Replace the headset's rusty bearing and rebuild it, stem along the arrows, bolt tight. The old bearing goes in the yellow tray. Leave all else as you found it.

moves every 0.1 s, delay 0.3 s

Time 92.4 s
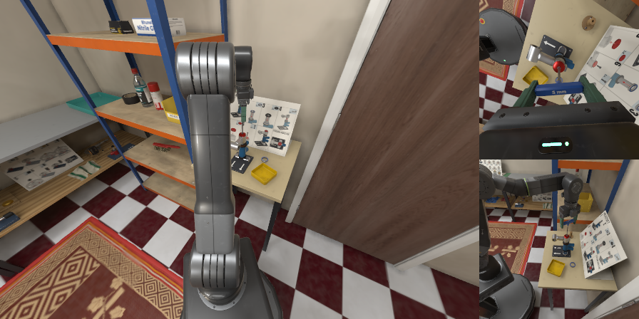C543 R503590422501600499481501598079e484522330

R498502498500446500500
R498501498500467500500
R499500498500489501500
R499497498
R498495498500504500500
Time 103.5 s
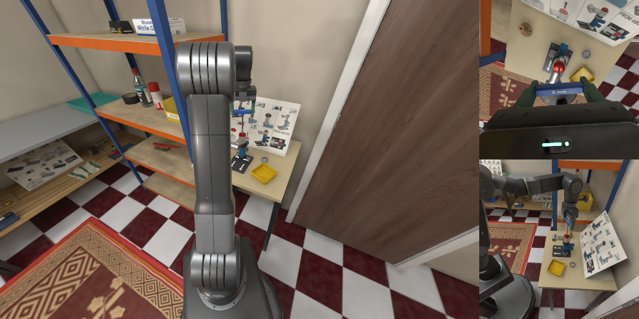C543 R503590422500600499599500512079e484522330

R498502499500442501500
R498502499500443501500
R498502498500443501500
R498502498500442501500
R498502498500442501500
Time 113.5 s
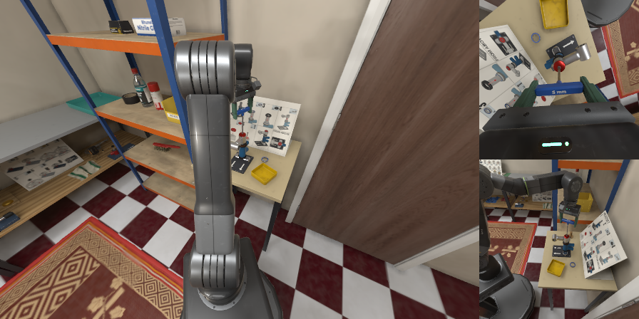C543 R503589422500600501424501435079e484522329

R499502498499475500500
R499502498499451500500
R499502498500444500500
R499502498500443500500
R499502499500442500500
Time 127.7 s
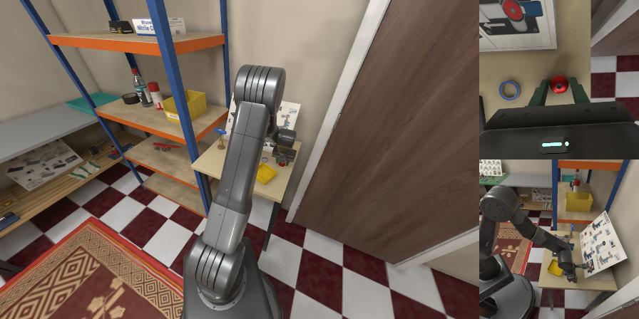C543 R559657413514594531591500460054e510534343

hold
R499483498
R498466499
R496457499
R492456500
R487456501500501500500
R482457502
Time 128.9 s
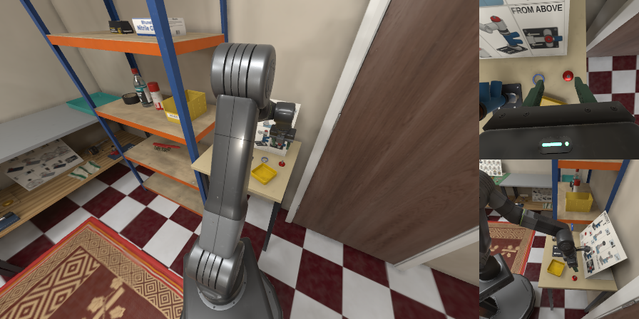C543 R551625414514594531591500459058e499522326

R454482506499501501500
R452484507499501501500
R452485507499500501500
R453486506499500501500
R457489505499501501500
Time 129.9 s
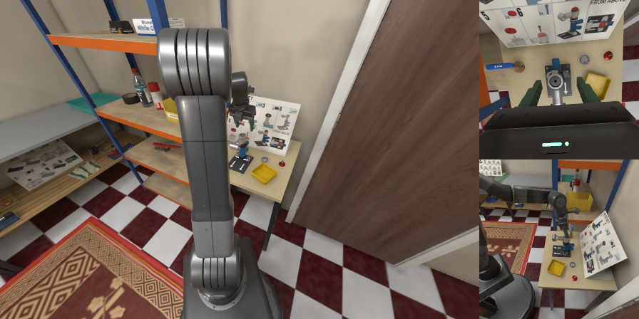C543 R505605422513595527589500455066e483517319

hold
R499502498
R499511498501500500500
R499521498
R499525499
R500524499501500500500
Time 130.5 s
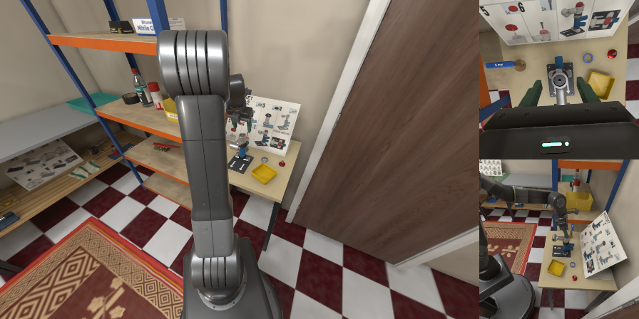C543 R503607422513596526589500455066e482518320

R500521498
R499517498
R499510498
R499503499
hold
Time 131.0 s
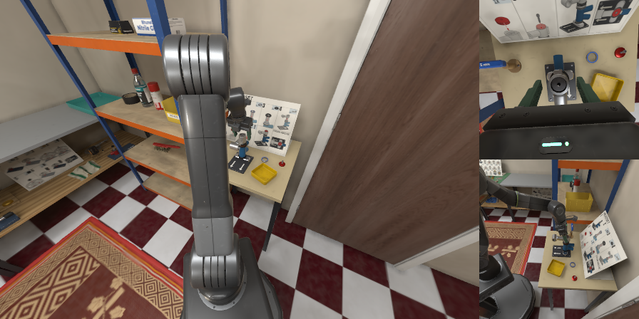C543 R503619422513595527589501455066e482520324

R499500499500500500460
R499500498500500500460
R499500498500500500460
hold
R499500499500500499460
R499501499500500499461
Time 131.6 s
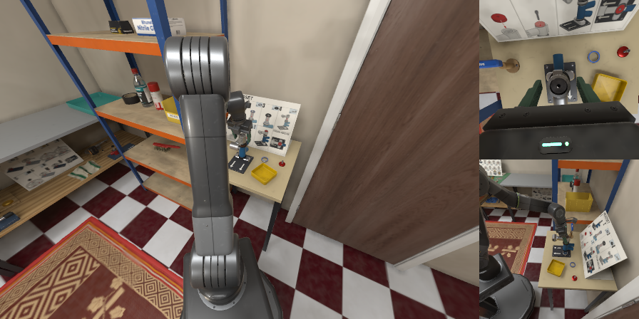C543 R503622422513595527589501455066e482520325

hold
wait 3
R499489499
R499477499
R499472498
R497474499501499500500
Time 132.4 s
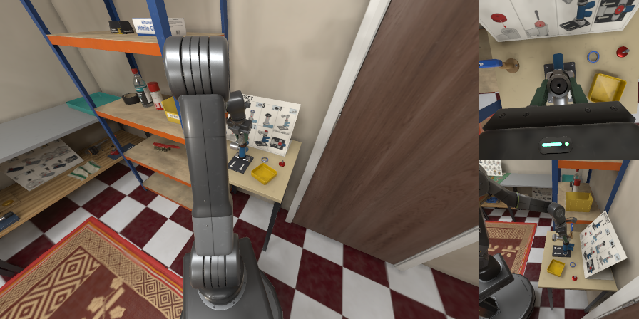C543 R503622422514595527590500455038e482520325

R484483503502494500500
R468494506502489500500
R456507509503486499500
R451517510504484499500
R453525509505484499500
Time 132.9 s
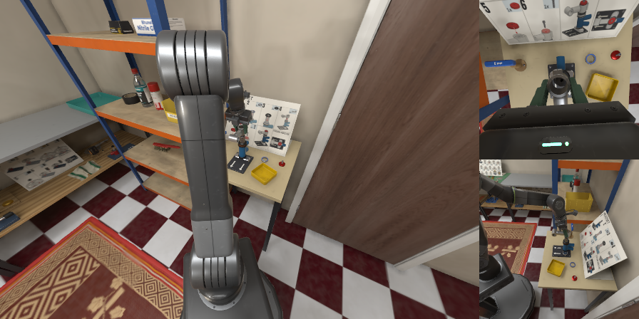C543 R500610423512595529591501459038e481518320

R458530508504485499500
R466536506503488500500
R475541504502492500500
R485544501501495500500
R493545499501497500500
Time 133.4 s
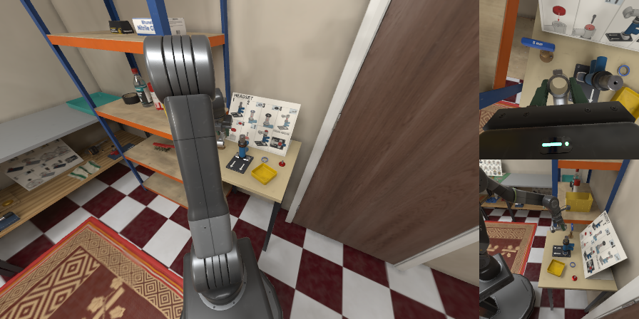C543 R476619429505592538599500486038e474520324

R498545499
R499542499
R500531498
R500520497
R499510498
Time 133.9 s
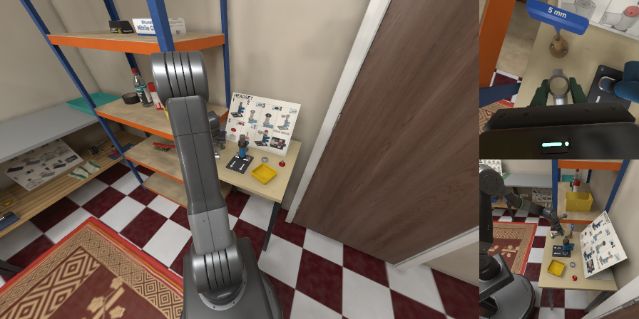C543 R469644431502591540600500496038e469527337

R499505499500500500527
hold
hold
hold
hold
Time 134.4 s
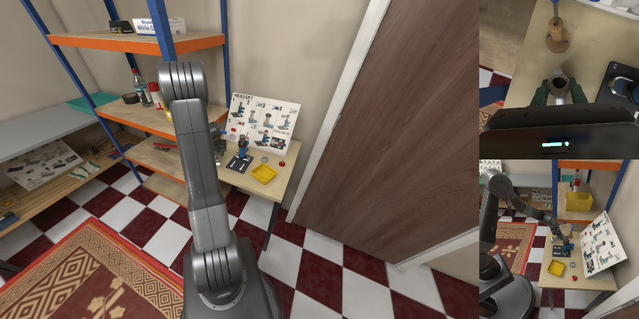C543 R469654431501591541600500496038e467532343

hold
hold
hold
R499484498
R499467498
R499458498
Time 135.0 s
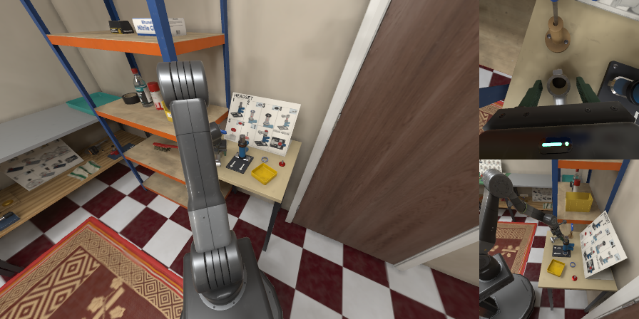C543 R469654430501591540600500496065e467532343

R499457499
R500456499
R502457498
R508458497499500500500
R516460496
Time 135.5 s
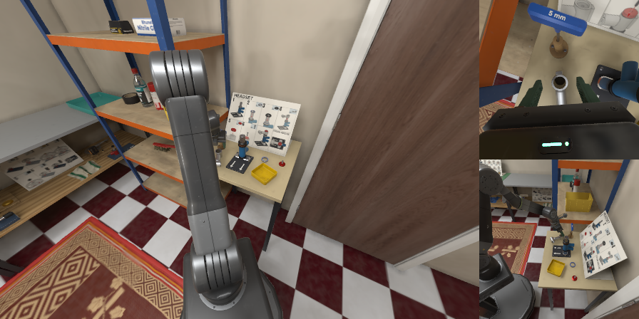C543 R469637430501591541600501496065e470525333

R526466493499500500500
R534473491498499500500
R541481490498499500500
R544490489497500499500
R543501489497500499500
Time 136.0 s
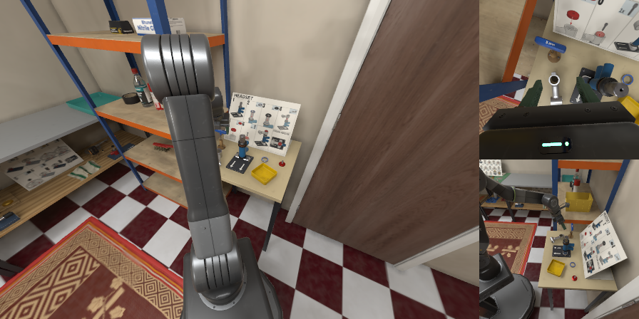C543 R476614429501592539600501496065e476519321

R537514490498499500500
R526527492
R513535495
R504530498
R501521498
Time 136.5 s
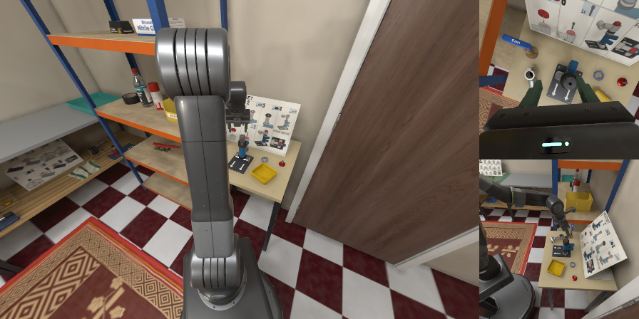C543 R499612424500594535600501498065e483517318

R500513498
R499508498
R499504499
hold
hold
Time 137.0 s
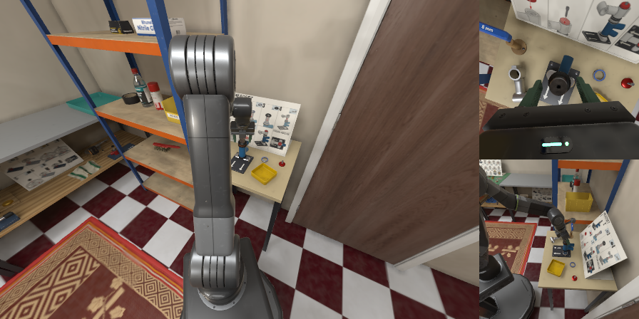C543 R503625423500594535600501498065e484520324

R499500499500500500460
R499500499500500500460
R499501499500500500460
R499501499500500500460
R499500498500500500460
R499500498500500500490
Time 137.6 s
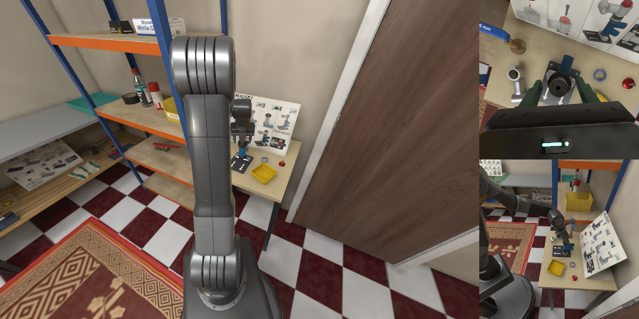C543 R503626423500594535600501498062e484520325

R499500499500500500490
R499500499500500500490
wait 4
R499486499
R499472499
R499467498
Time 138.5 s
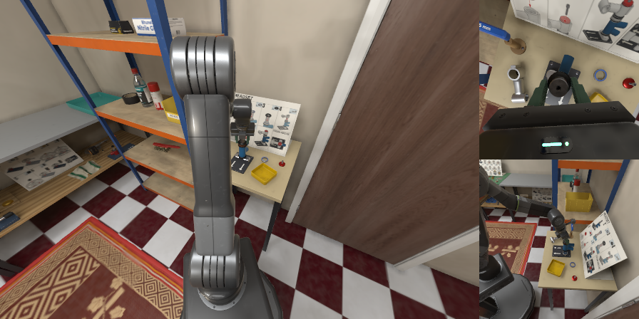C543 R503626423500594534600501498044e484520325

R499469497
R497473490500502500500
R496481482500504500500
R493503471500507500500
R492524463500509500500
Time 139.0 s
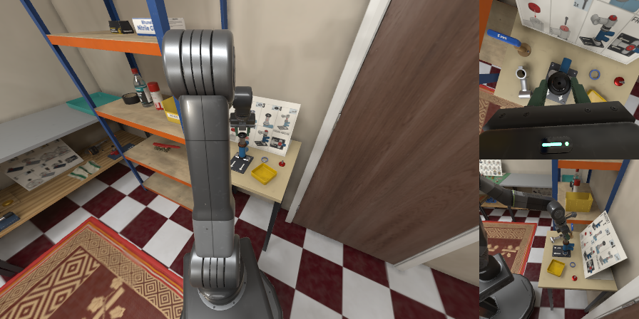C543 R503613422500594535600501498044e484517319

R491533460500509499500
R492535460500509500500
R492538464500509500500
R493540469500507500500
R494542475499506500500
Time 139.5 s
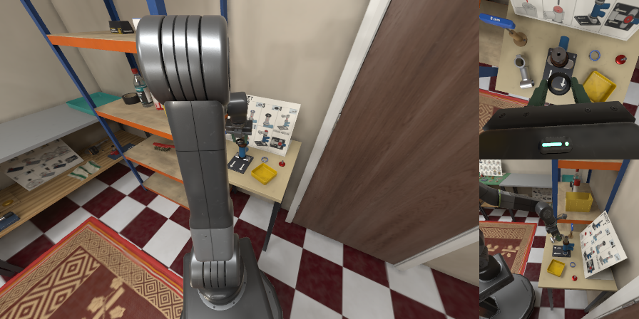C543 R500617407505594534599500484044e483514307

R496543480500505500500
R496544486500503500500
R498543490500502500500
R499536494
R498527496
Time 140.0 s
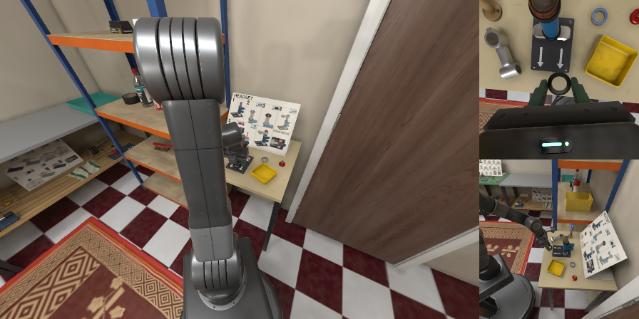C543 R497639392510594533596500471044e481515311

R498516497
R499507498501500500521
R499503498
R499503498500500500500
hold
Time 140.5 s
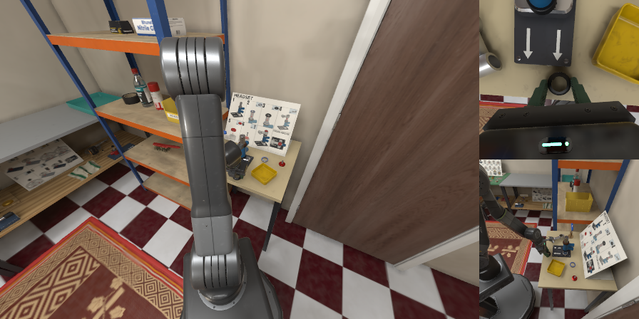C543 R496656389510594533595500469044e480521326

hold
hold
hold
hold
hold
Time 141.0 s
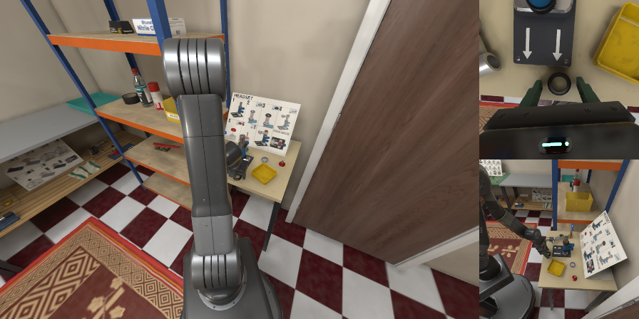C543 R496656389510594533595500469065e480521327

hold
R498503498
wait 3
R500488499
R500475503501499499500
R501470513500496500500
R504470525500493500497
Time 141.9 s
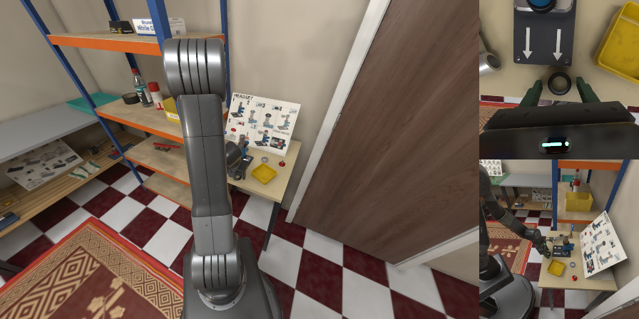C543 R496656389510594532595500469065e480521327

R504470532500492500500
R505470533500492500500
R506470533500492500500
R507470533500492499500
R507470533500492499500
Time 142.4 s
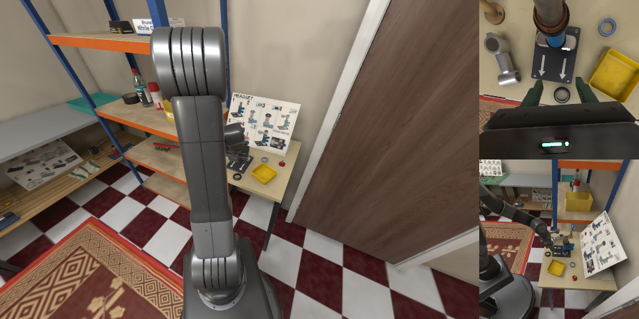C543 R498639401506594534598501479062e481517317

R506473532500492500500
R504485525501493500500
R503499516501495500500
R501511507
R500516502
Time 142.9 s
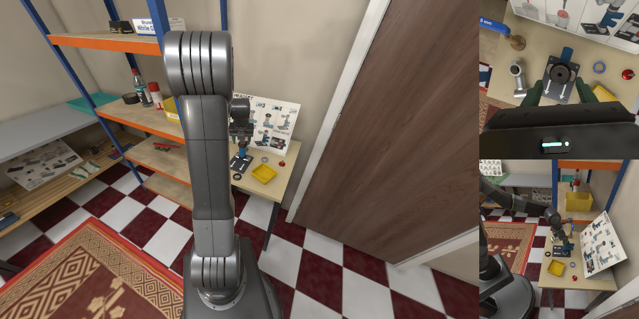C543 R502623420501594534600501495062e484518321

R499512499
hold
hold
R499500499500500500460
R499501499500500500460
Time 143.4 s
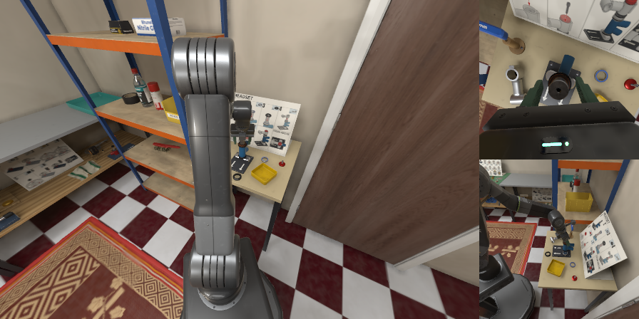C543 R503628423500594535600501498062e484521326

R499501499500500500460
R499500498500500500460
R499500498500500499490
R499500498500500500490
R499500499500500500490
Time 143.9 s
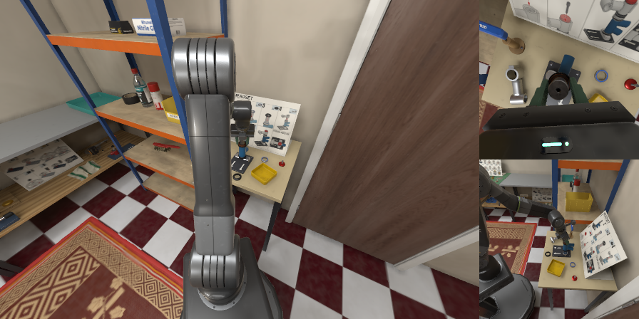C543 R503628423500594534600501498040e484521326

hold
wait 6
R499499499
hold
hold
hold
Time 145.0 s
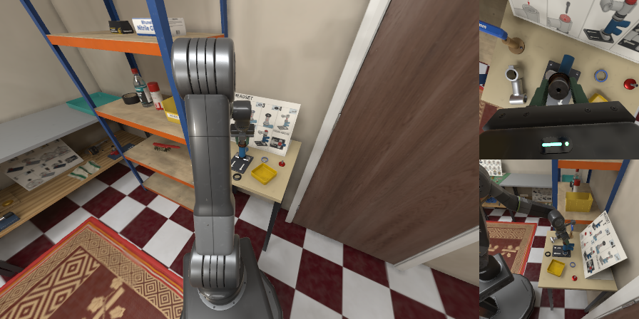C543 R503628423501594534600500498040e484521326

R499489499
R499478499
R499474499
R499476499
R499475499
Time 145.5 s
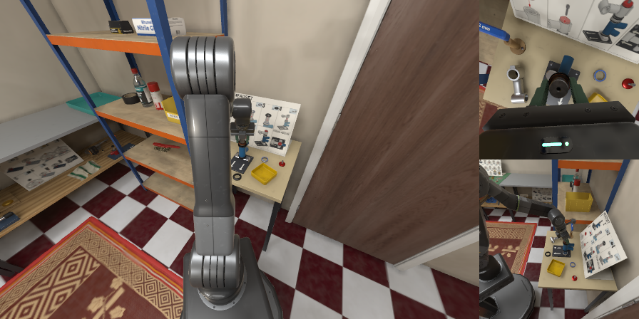C543 R503625423501594534600500498040e484520325

R500476497
R508483489500502500500
R517493479500505500500
R524504472500507500500
R528512467500508500500
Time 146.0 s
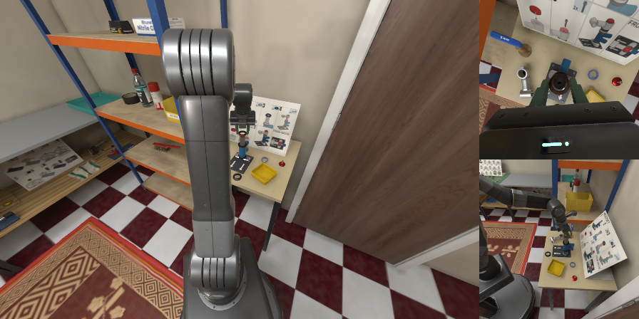C543 R504611422501594535600500498040e484517319

R530517466500508500500
R529519466500508500500
R526522469500507499500
R523526472500506499500
R519531477500505500500
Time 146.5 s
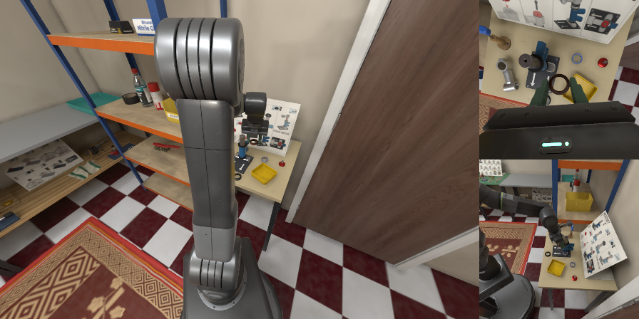C543 R518616406505594534599501484040e487515309

R515535482500504500500
R510538487500503499500
R506537492500502499500
R502529495
R500521497
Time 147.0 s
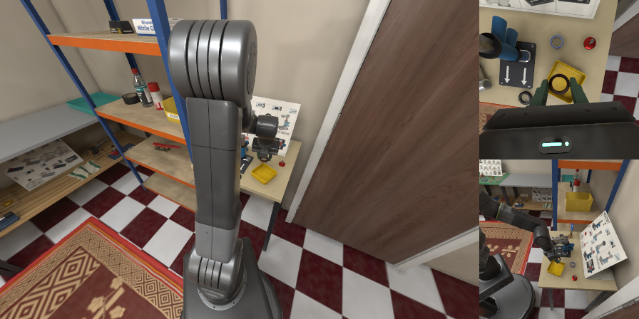C543 R530633394508594534597501474040e491515311

R499511498
hold
hold
R499511498
R499522497
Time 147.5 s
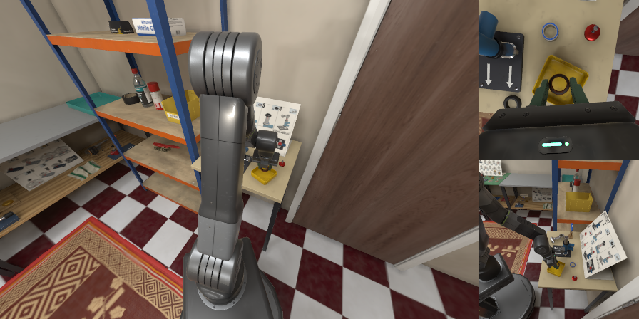C543 R531645393509594533596500473040e494518320

R500524498
R499520498
R499512498
R499505499500501500510
R499501499500501500508
